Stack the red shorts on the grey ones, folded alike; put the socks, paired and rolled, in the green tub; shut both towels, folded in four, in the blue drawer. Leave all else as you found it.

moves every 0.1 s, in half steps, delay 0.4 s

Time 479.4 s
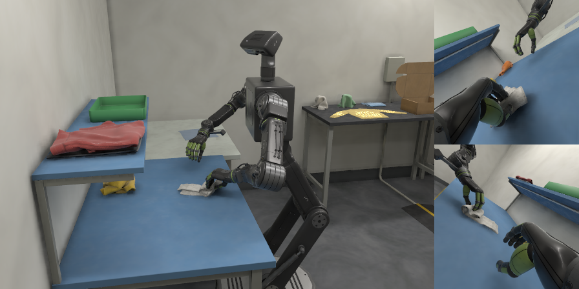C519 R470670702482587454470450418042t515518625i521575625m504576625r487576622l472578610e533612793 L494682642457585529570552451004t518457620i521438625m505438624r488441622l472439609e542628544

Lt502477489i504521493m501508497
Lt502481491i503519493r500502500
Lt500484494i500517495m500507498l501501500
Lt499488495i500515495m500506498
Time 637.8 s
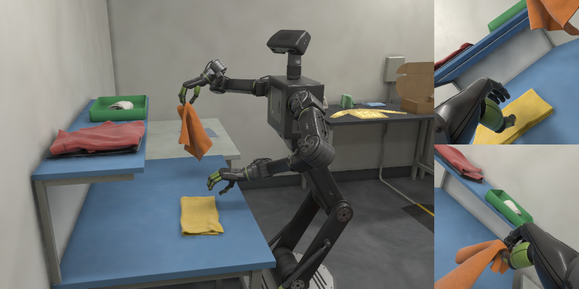C519 R463592680471595490410469469005t516538624i521559626m504559625r488553622l472556609e500585763 L496667604443582507582557497036t514479624i521427625m504427625r487427622l472425609e580606543

Rt500506498i500494498l500499500
Rt500504499i500495499
Rt499504499i500496499m500499500
Rt499503499
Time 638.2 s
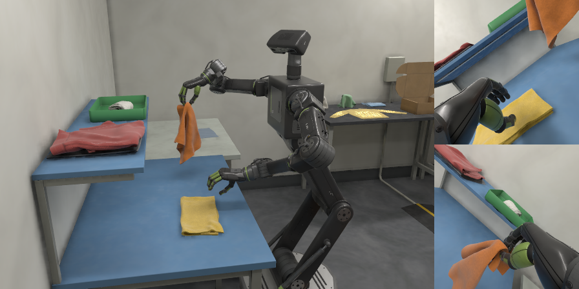C519 R463592680471595490410469469005t516538624i520558626m504558625r488552622l473554609e500585763 L496667604443582507582557496036t514479624i521427625m504427625r487427622l472425609e580606543

hold
Rt499503499
Ri500497499
hold
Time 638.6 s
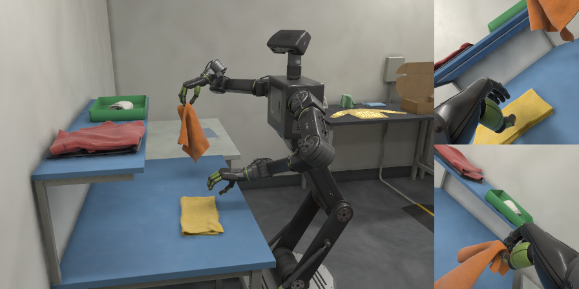C519 R463592680471595490410469469007t516536625i521558626m504558625r488552622l473554609e500585763 L496667604443582507582557496036t514479624i521427625m504427625r487427622l472425609e580606543

Rt499503499
hold
hold
hold
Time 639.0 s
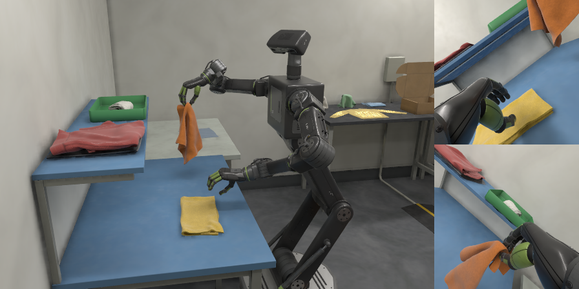C519 R463592680471595490410469469007t516536625i521558626m504558626r488552622l473554609e500585763 L496667604443582507582557497036t514479624i521427625m504427625r487427622l472425609e580606543

hold
hold
hold
hold
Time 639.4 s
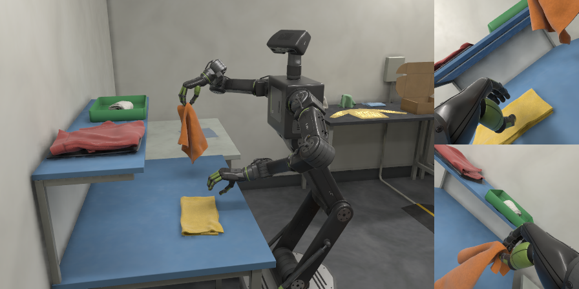C519 R463592680471595490410469469007t515535625i521558626m504558625r488552622l473554609e500585763 L496667604443582507582557496036t514479624i521427625m504427625r487427622l472425609e580606543

hold
hold
hold
hold
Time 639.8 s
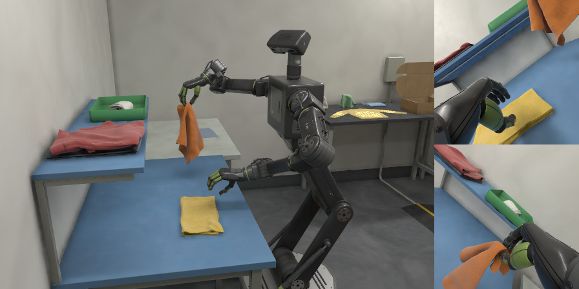C519 R463592680471595490410469469007t515535625i521558626m504558625r488552622l473554609e500585763 L496667604443582507582557497036t514479624i521427625m504427625r487427622l472425609e580606543

hold
hold
hold
hold
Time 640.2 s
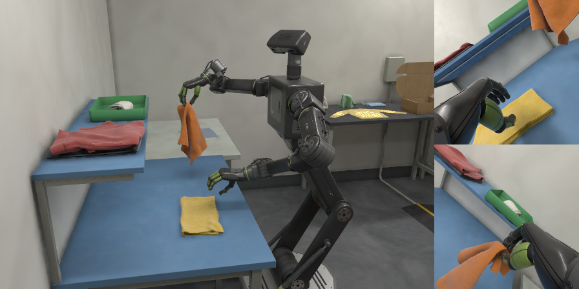C519 R463592680471595490410469469007t515535625i521558626m504558625r488552622l473554609e500585763 L496667604443582507582557496036t514479624i521427625m504427625r487427622l472425609e580606543

hold
hold
hold
hold
